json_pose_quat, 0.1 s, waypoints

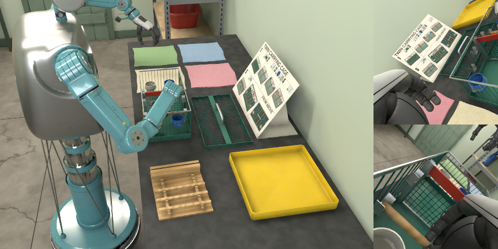R 406 -61 886, 1 9 -100, 18 98 9, 7, tips 15 36 124, 21 58 126, 4 58 126. L 446 340 1043, 7 -5 -100, -78 62 -9, 56, tips 15 -12 125, 21 -82 126, 4 -82 126. Base. Camera 26 -1385 1855, 27 75 -60, 94 -34 -1
{"right": {"position": [0.406, -0.061, 0.886], "rotation": [0.003, 0.089, 0.995, 0.045], "gripper": 0.007, "thumb": [0.015, 0.036, 0.124], "index": [0.021, 0.058, 0.126], "middle": [0.004, 0.058, 0.126]}, "left": {"position": [0.446, 0.340, 1.043], "rotation": [0.019, -0.433, 0.901, -0.038], "gripper": 0.056, "thumb": [0.015, -0.012, 0.125], "index": [0.021, -0.082, 0.126], "middle": [0.004, -0.082, 0.126]}, "base": [0.000, 0.000, 0.000]}

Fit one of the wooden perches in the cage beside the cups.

{"right": {"rotation": [0.004, 0.094, 0.994, 0.046], "gripper": 0.015, "thumb": [0.016, 0.032, 0.124], "index": [0.021, 0.064, 0.126], "middle": [0.004, 0.063, 0.126]}, "left": {"gripper": 0.055}}
